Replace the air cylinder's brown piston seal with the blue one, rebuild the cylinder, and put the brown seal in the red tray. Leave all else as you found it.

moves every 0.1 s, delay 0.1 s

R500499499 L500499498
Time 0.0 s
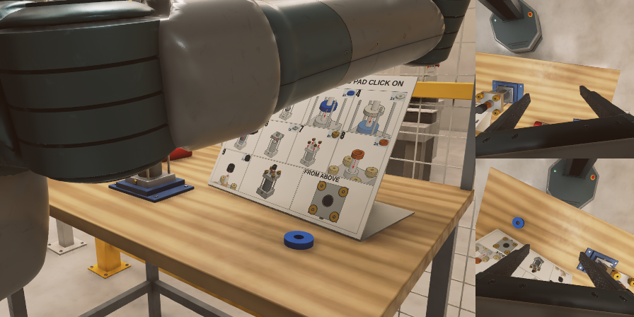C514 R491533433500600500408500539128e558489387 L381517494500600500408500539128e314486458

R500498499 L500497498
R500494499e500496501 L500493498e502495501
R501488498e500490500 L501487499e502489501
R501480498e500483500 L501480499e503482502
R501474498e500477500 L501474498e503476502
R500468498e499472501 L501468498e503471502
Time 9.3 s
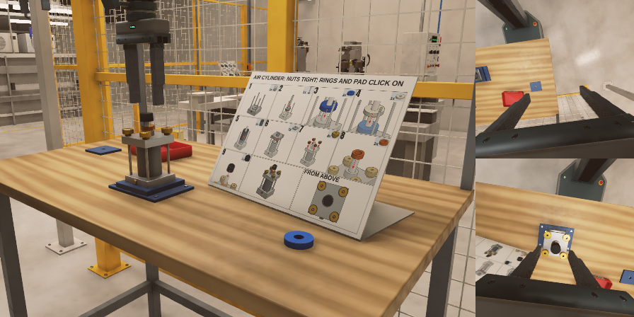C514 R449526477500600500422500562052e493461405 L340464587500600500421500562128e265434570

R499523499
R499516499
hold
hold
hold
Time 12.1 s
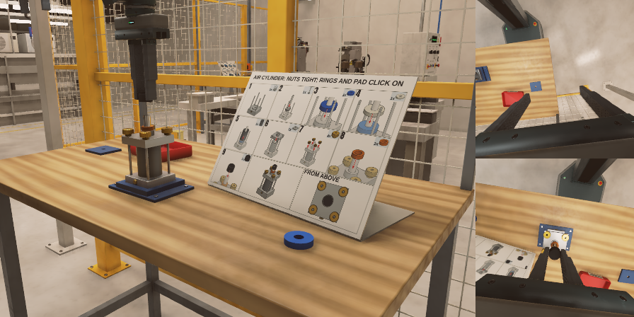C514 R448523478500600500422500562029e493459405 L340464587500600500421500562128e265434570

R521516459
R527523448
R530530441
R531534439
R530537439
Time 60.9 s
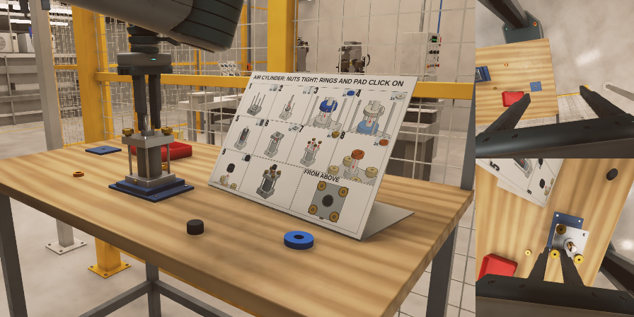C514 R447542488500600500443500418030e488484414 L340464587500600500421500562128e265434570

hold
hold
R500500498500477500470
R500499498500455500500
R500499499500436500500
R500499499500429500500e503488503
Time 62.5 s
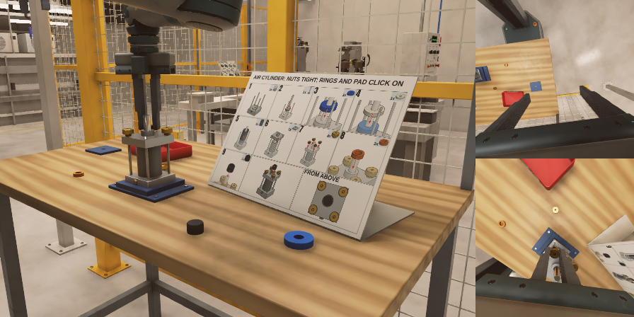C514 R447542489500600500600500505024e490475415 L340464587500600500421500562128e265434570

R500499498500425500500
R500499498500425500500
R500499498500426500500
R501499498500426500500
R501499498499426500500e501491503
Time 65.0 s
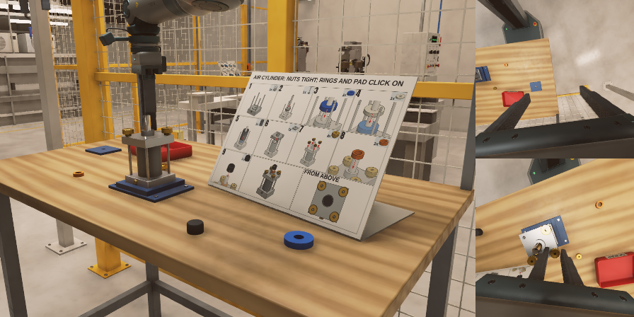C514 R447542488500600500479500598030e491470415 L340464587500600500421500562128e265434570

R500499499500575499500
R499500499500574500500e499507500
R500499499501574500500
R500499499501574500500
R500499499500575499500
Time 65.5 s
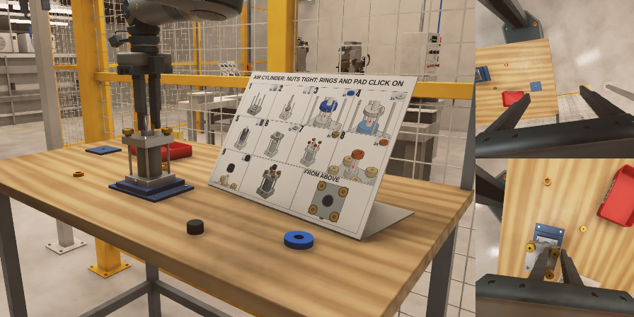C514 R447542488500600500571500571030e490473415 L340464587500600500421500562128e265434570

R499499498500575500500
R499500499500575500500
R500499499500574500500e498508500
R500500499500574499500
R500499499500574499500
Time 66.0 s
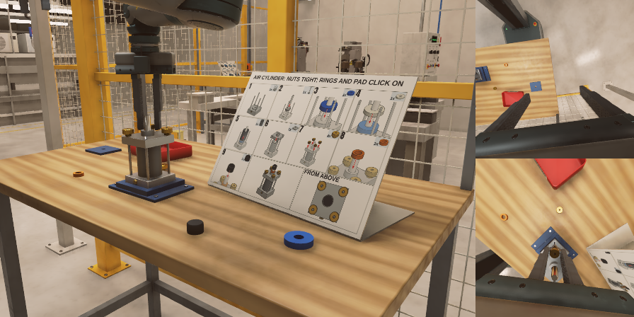C514 R447542488499600500598500478030e490476415 L340464587500600500421500562128e265434570

R500500499500574499500
R499499498500575500500
R499499499500575500500e498509500
R500499499500575500500
R500500499500574500500
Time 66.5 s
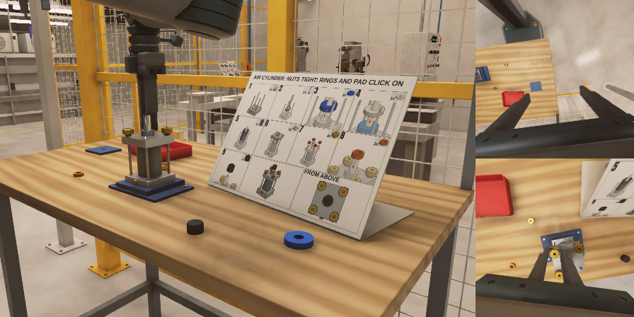C514 R447542488500600500524500403030e489480414 L340464587500600500421500562128e265434570

R500500499500574499500
R500499499500571499500
R499499498500552500500
R499499499500531500500
hold
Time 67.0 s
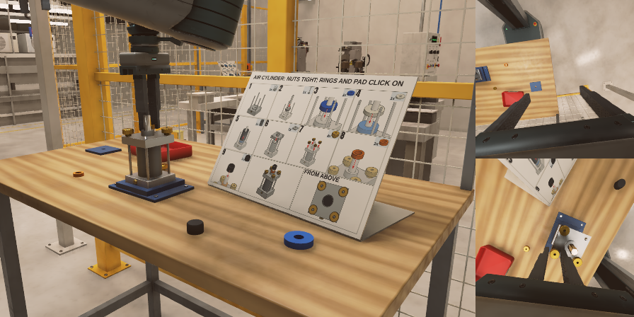C514 R447542488500600500445500416030e488484414 L340464587500600500421500562128e265434570

hold
hold
hold
R500499499500477500470
R500499498500455500500e503490501
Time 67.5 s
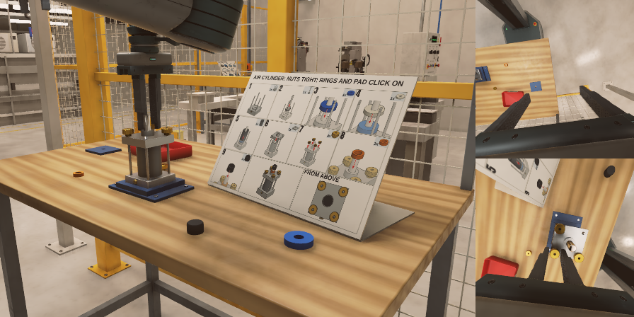C514 R447542488500600500445500417024e488484414 L340464587500600500421500562128e265434570

R500499499500436500500
R500499498500429500500
R500499498500427500500
R500499498500426500500
R500499498500426500500
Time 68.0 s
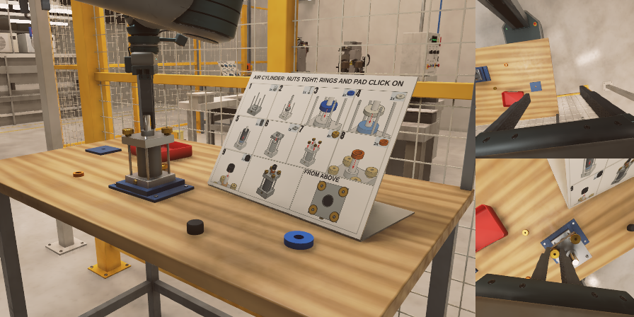C514 R447542488500600500532500405024e489480414 L340464587500600500421500562128e265434570

R500499498500425500500e502488503
R500499498500425500500
R500499498500425500500
R500499498500426500500
R500499498500426500500
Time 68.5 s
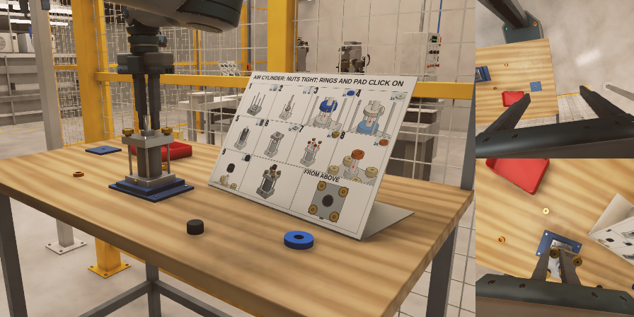C514 R447542489500600500597500476024e490476415 L340464587500600500421500562128e265434570

R500499498500426500500
R500499498499425500500e502489503
R500499498499425500500
R500499498499425500500
R500499498499426500500
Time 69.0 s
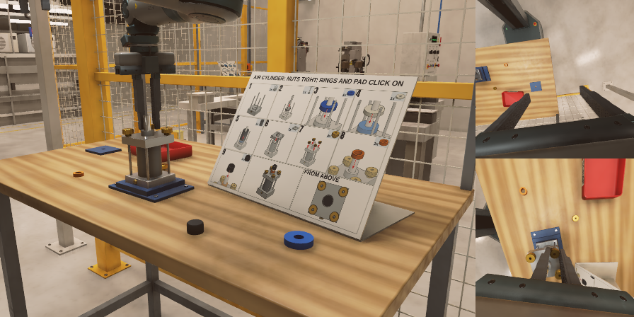C514 R447542488500600500573500569024e490472415 L340464587500600500421500562128e265434570

R500499498500426500500
R500499498500426500500
R500499498499425500500e501491503
R500499498499425500500
R500499499499425500500
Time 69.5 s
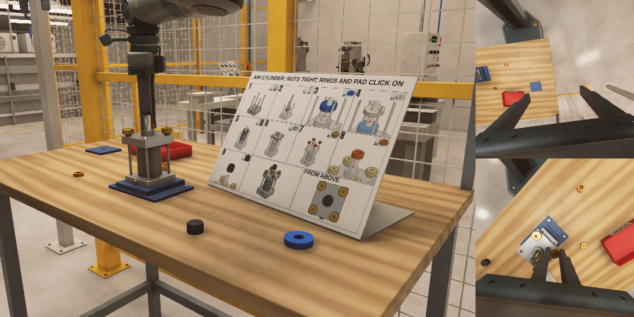C514 R447542488500600501481499598024e491469415 L340464587500600500421500562128e265434570

R500499499499426500500
R500499499500426500500e501492502
R500499499500426500500
R500499499500425500500
R500499498500425500500
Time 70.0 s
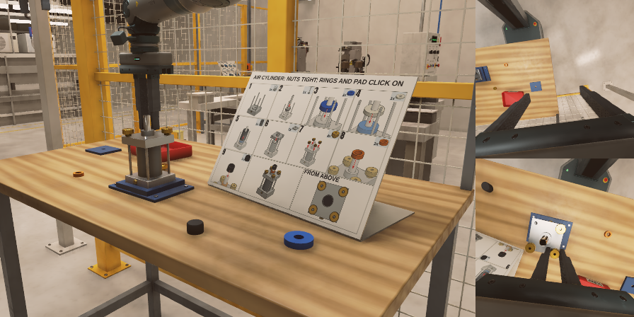C514 R447541488500600500407500538024e491466416 L340464587500600500421500562128e265434570

R500499499500433500514
R500499499500470500506e500494503
R500499499500513500500
R500499499500548500500
R500499498500565500500
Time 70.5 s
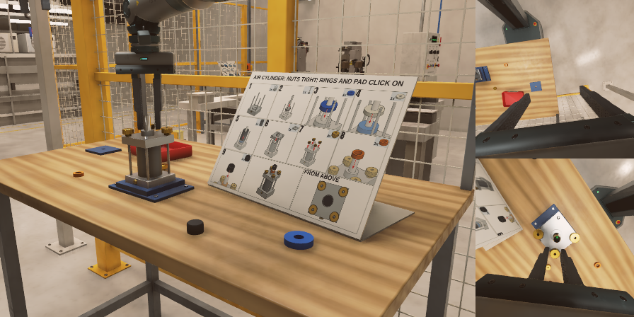C514 R447541488500600500401500516030e491465416 L340464587500600500421500562128e265434570

R500499498500571500500
R500499499500572500500
R500500499500573500500
R500499499500573499500e499505502
R499499499500573499500
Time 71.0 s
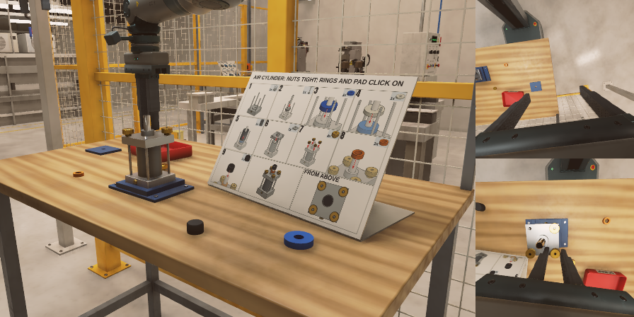C514 R447541488500600500458500591030e491468415 L340464587500600500421500562128e265434570

R499499499500573500500
R499499499500573500500
R500500499500574500500
R500500499500574500500
R500500499500573500500
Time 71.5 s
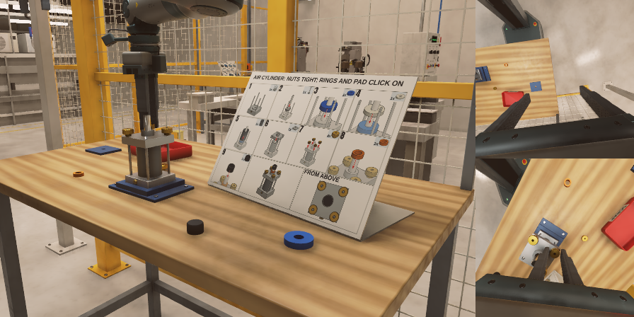C514 R447541489500600500544500590030e490471415 L340464587500600500421500562128e265434570

R500499498500573500500e499507499
R500499499500573499500
R500499499500573499500
R499499499500573499500
R500499499500573500500
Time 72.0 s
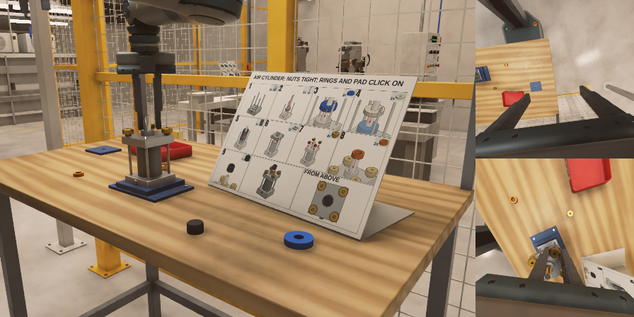C514 R447541488500600499599500513030e490474415 L340464587500600500421500562128e265434570

R499499499501573500500e498508500
R500500499500574500500
R500499498500574499500
R500500498500574499500
R499499499500573499500
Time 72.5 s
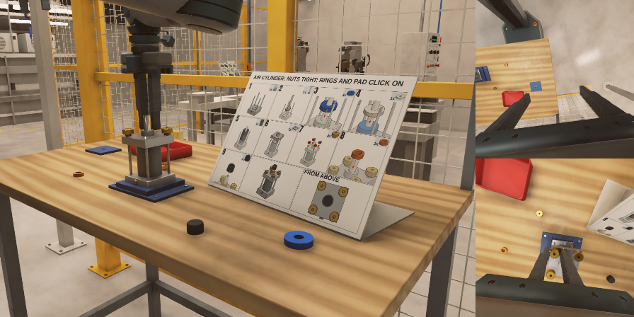C514 R447541488500600500566500424030e489478415 L340464587500600500421500562128e265434570

R499500499500573500500
R499499499500573500500e497509502
R500500499500573500500
R500499499500570499500
R500499499500551500500
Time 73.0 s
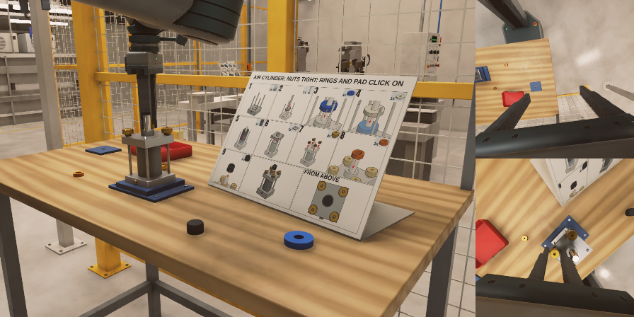C514 R447541488500600500474500403030e488482414 L340464587500600500421500562128e265434570

R499499499500530500500
R500499499
hold
hold
hold
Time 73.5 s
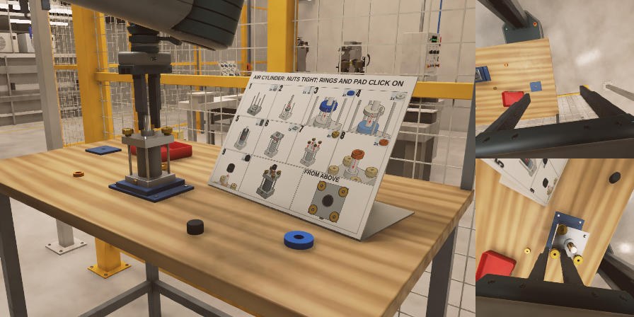C514 R447541488500600500450500414030e488483414 L340464587500600500421500562128e265434570

R499499499500478500470
R499499499500456500500
R499499499500438500500e503489502
R499499499500431500500
R499499499500428500500
R499499498500427500500
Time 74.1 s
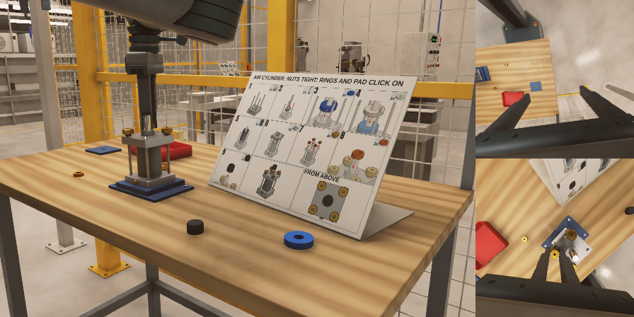C514 R447541488500600500510500400023e489480415 L340464587500600500421500562128e265434570

R499499498500427500500
R499499498500427500500
R500499498500427500500e502489502
R500499498500427500500
R500499498500427500500
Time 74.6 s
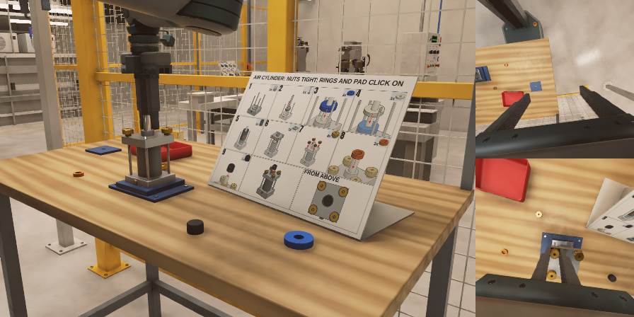C514 R447541489500600500588500453023e490476415 L340464587500600500421500562128e265434570

R500499498500427500500
R500499498500427500500
R500499498500428500500
R501499498500428500500e502489501
R501499498500427500500
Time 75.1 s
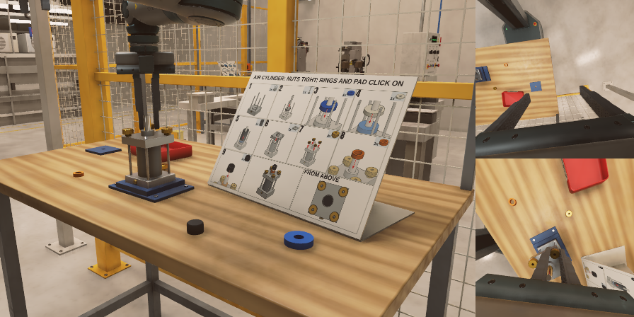C514 R447541489500600500583500555023e490473415 L340464587500600500421500562128e265434570

R501499498500427500500
R501499498500427500500
R501499498500427500500
R501499498500427500500
R501499498500427500500
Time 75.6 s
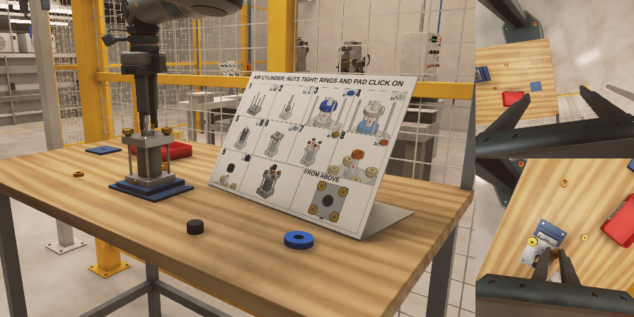C514 R447541488500600501510500599023e491470415 L340464587500600500421500562128e265434570

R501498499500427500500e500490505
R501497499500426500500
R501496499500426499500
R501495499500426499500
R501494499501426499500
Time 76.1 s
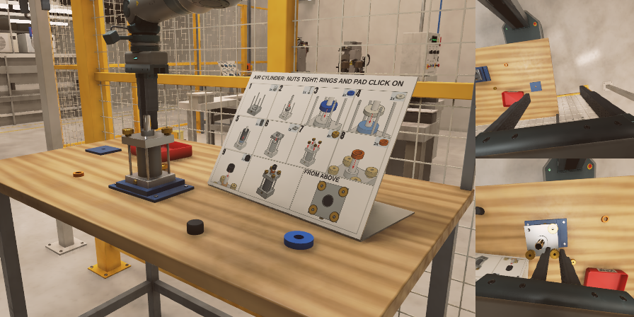C514 R447541488499600500422500563023e491466416 L340464587500600500421500562128e266434570

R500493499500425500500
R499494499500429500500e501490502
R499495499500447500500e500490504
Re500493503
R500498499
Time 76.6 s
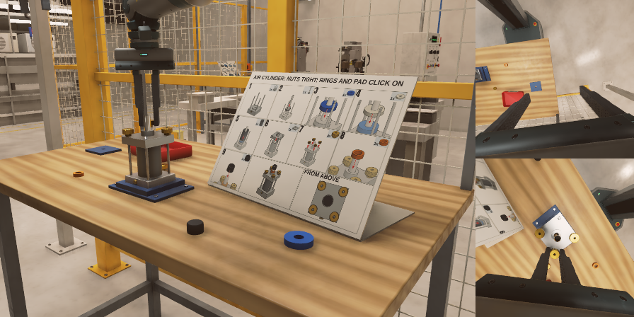C514 R447539488500600500402500479023e491463416 L340464587500600500421500562128e266434570

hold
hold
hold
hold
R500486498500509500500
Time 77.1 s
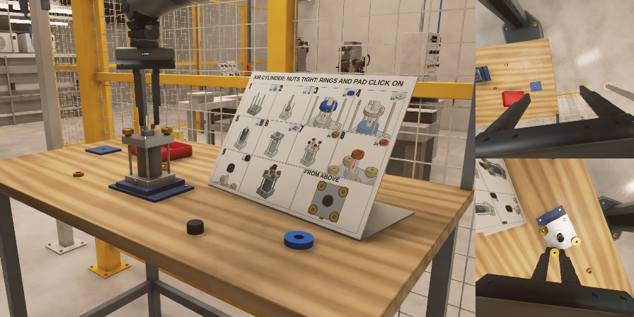C514 R447539488500600500404500472023e491462416 L340464587500600500421500562128e265434570

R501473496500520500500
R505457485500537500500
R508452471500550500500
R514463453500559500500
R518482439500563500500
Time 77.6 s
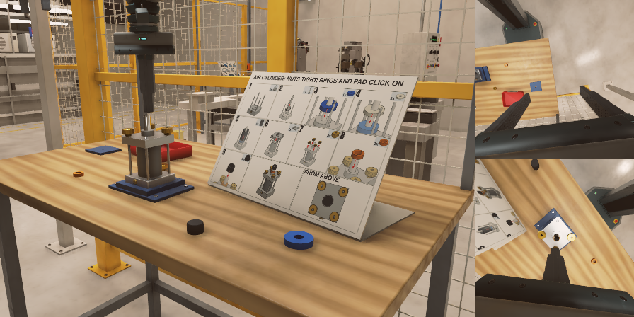C514 R449527484500600501401500511000e493456408 L340464587500600500421500562128e265434570

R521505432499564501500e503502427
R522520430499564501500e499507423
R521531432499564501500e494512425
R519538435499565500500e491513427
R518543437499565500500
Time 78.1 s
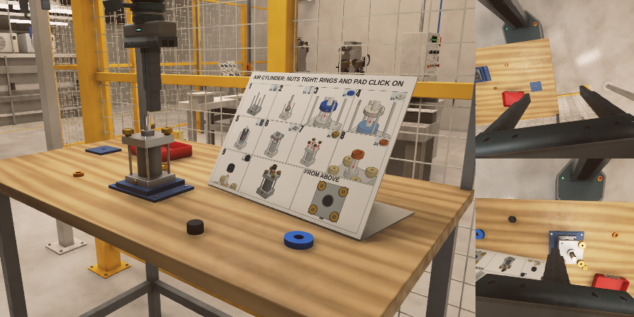C514 R457530459500600500443499582000e493459379 L340464587500600500421500562128e266434570

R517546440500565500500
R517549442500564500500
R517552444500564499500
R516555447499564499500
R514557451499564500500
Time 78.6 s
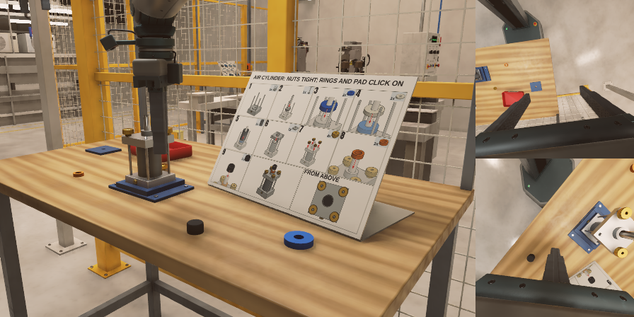C514 R465552434500600500535500594000e486463354 L340464587500600500421500562128e266434570

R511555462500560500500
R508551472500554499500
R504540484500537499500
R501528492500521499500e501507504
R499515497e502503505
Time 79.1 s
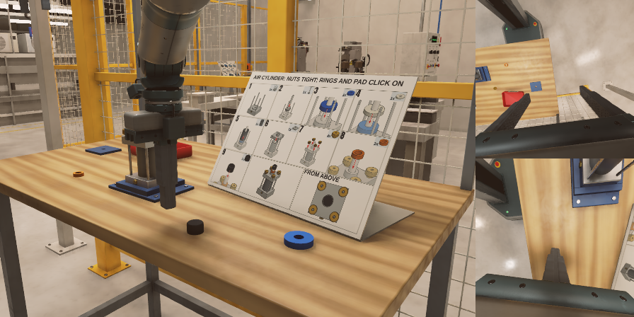C514 R468569424500600500583501555000e483467348 L340464587500600500421500562128e266434570

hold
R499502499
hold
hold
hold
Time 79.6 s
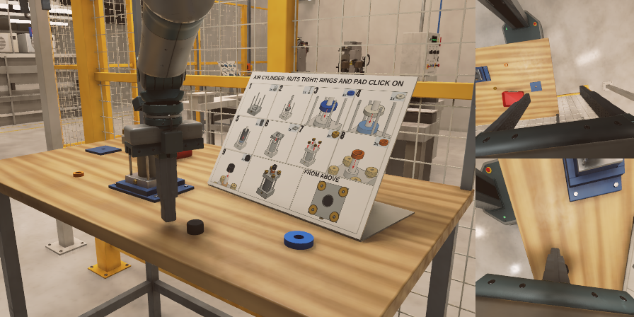C514 R468572423500600500586500552000e483467349 L340464587500600500421500562128e266434570

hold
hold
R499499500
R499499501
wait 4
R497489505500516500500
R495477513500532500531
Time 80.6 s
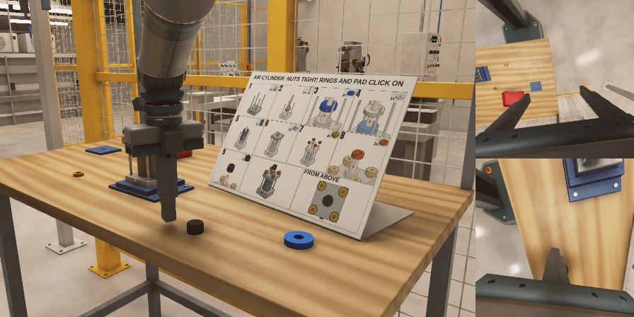C514 R468572424500600500586500552000e483467349 L340464587500600500421500562128e266434570

R492461524500545500500
R489450533500550500500
R486444540500551500500
R485442544500552500500e515496539
R483444547500552500500e517495547
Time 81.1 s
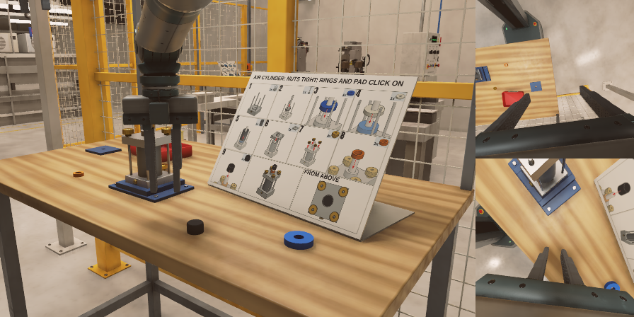C514 R465556435500600500600500495031e487466357 L340464587500600500421500562128e266434570

R483445550500553500500
R482449552500553500500
R481451555500553500500
R480455557499552500500
R479459560499552500500
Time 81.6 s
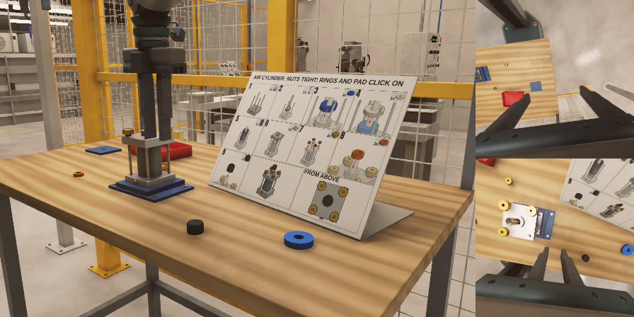C514 R458536455500600500573500431031e493464379 L340464587500600500421500562128e266434570

R478466563500552500500e504494580
R477475565500553500500e500495579
R478494564500553500500
R480512559500553500500
R485527543500552499500
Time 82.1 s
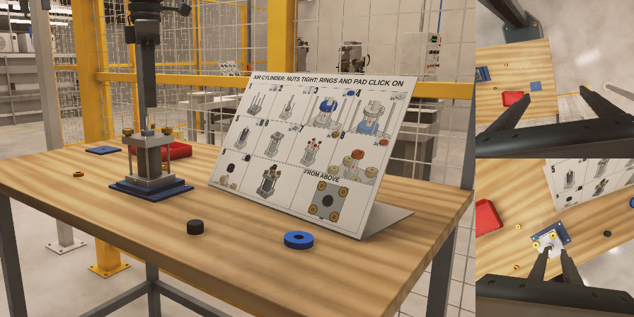C514 R450526479500600499511499401031e493464409 L340464587500600500421500562128e266434570

R490533526501550499500
R495526511501537499500
hold
hold
hold
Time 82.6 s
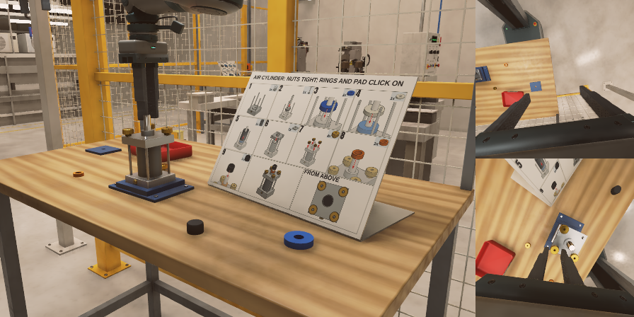C514 R447536489500600500459500409031e490471416 L340464587500600500421500562128e265434570

hold
hold
hold
hold
R501499498
R501499497
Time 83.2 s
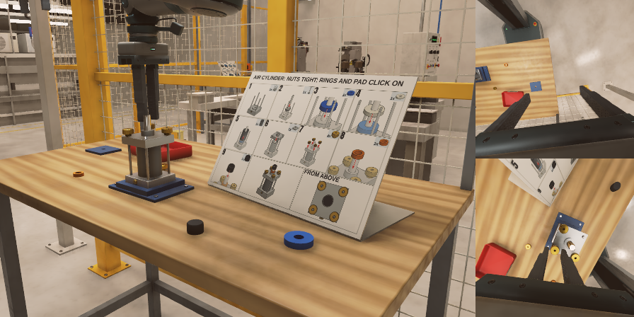C514 R447536489500600500458500409031e491471416 L340464587500600500421500562128e265434570

hold
hold
hold
R500506499
R500511499
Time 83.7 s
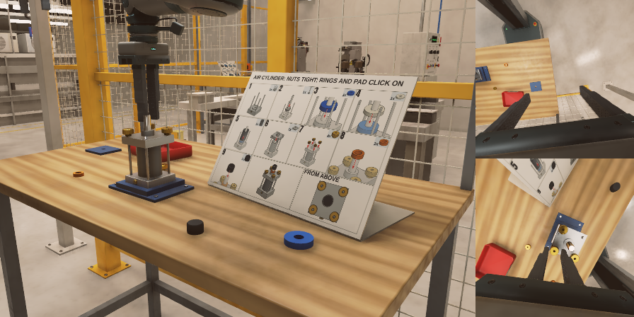C514 R447536488500600500458500409031e491471415 L340464587500600500421500562128e265434570

R500515499
R500513499
R500509499
hold
hold
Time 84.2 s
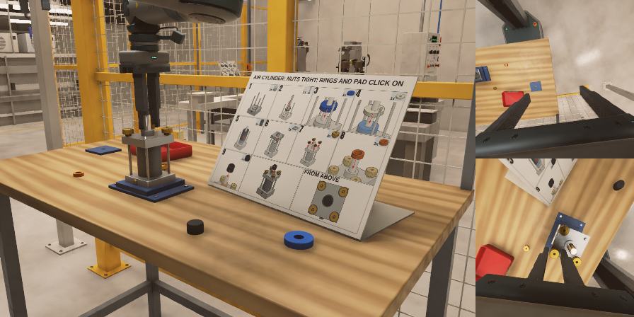C514 R447541488500600500458500409031e490473415 L340464587500600500421500562128e265434570

hold
R500499499500500500469
hold
hold
hold
hold
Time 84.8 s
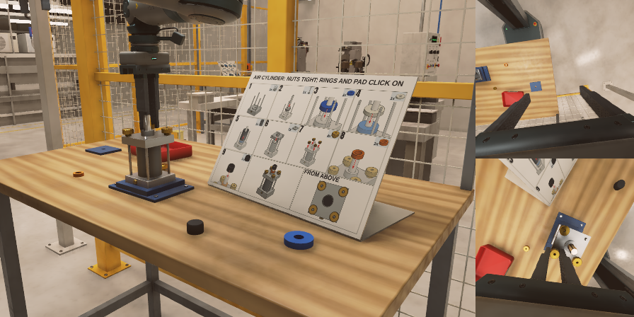C514 R447541488500600500458500409024e490473415 L340464587500600500421500562128e265434570

hold
R500499498500481500500e501495501
R500499498500461500500
R500499498500445500500
R499499499500437500500
R499499498500435501500
R499499498500434501500e501491502
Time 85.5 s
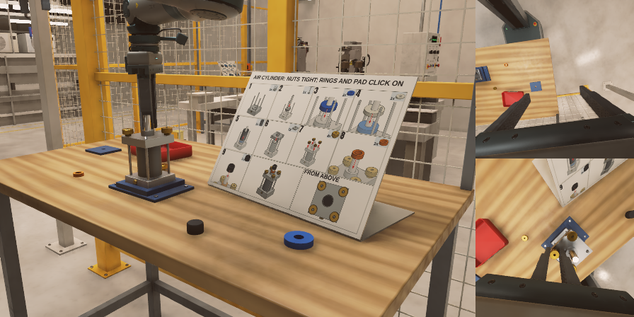C514 R447541489500600500511500401024e491471415 L340464587500600500421500562128e265434570

R499499497500433501500
R499499497500433500500
R500499497500431500500
R500498497500428500500
R501497497500426500500e501489502
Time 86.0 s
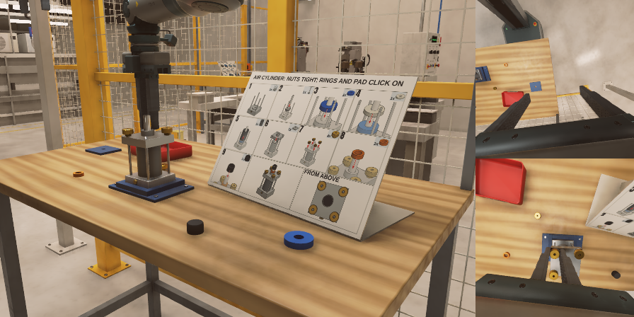C514 R447541489500600500589500455024e491468415 L340464587500600500421500562128e265434570

R501496497500425500500
R501495498500425500500
R501493498500424499500
R501492499500424500500
R501493498500429500500
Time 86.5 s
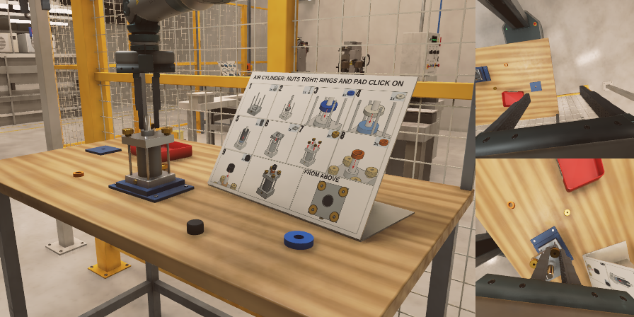C514 R447540488500600500591500542023e491465416 L340464587500600500421500562128e266434570

R500495499500447500500e500492503
hold
hold
hold
hold
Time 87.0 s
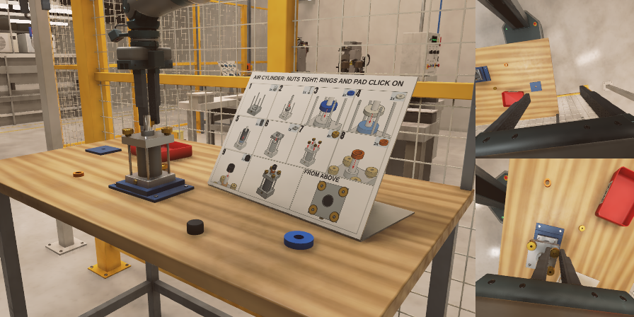C514 R447539488500600500555500584023e491462416 L340464587500600500421500562128e265434570

hold
R488494499500510500500
R475489499500520500500
R455489500500528500500
R440495501500531500500
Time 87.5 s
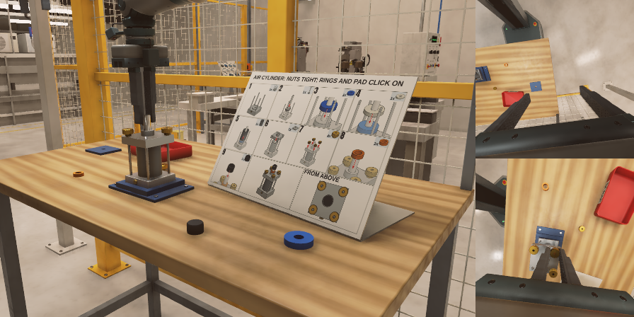C514 R442537488500600500567500574023e491462419 L340464587500600500421500562128e265434570

R430506502500532500500
R427517502500533500500
R429528501500533500500e475531553
R431536500500534501500e471538550
R435542500501533501500
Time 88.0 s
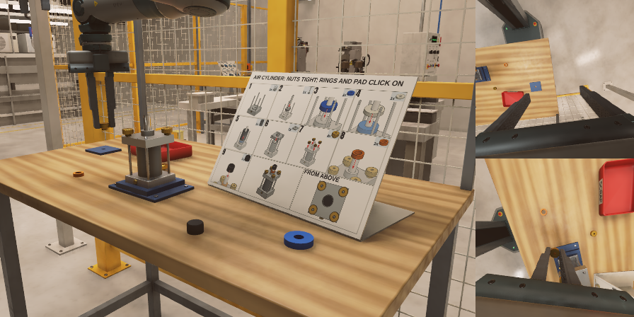C514 R415543489501600499592500539023e482471439 L340464587500600500421500562128e266434570

R438547500501533501500
R442551500501533500500
R447554500501533500500
R458553499500531500500
R469549499501528500500
